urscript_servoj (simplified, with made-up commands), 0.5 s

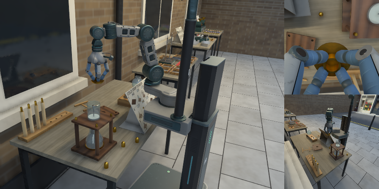R joints 12 -68 10 87 3 83 5, 431 268 379, 0 -1 -100, 67 74 0, 26, tips 0 -21 157, 23 0 157, 0 24 157, -22 0 157. Torso joints 594. Base. Camera -450 1276 835, 45 -80 -39, -86 -51 6
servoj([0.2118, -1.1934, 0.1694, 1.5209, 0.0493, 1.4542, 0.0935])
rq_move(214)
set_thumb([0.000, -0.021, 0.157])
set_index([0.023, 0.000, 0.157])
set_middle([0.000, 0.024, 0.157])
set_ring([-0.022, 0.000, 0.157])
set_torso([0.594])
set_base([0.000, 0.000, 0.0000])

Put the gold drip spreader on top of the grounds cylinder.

servoj([0.0107, -1.2391, 0.3007, 1.3455, 0.0248, 1.4980, 0.2857])
rq_move(237)
set_thumb([0.000, -0.013, 0.153])
set_index([0.011, 0.000, 0.151])
set_middle([0.000, 0.013, 0.152])
set_ring([-0.011, 0.000, 0.152])
set_base([0.000, 0.000, 0.0003])
